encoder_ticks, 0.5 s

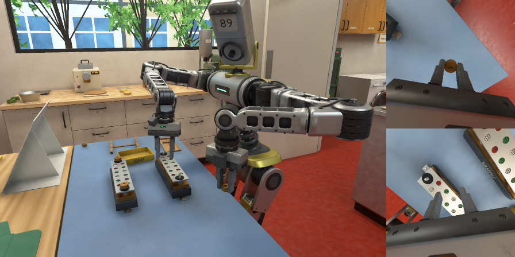R joints 102 5 -103 96 -83 70 31, 389 82 133, 8 14 -99, 85 -52 0, 39. L joints 85 92 -87 134 -91 88 70, 286 340 120, 0 0 -100, -47 88 0, 25. Torso joints 434. Base. Camera 629 908 513, -37 -87 -31, -92 40 -1
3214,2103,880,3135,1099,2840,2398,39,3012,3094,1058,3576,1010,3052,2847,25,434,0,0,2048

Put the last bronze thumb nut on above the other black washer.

3237,2353,856,3252,1047,2807,2446,39,3017,3080,1065,3578,1016,3061,2863,0,434,0,0,2048
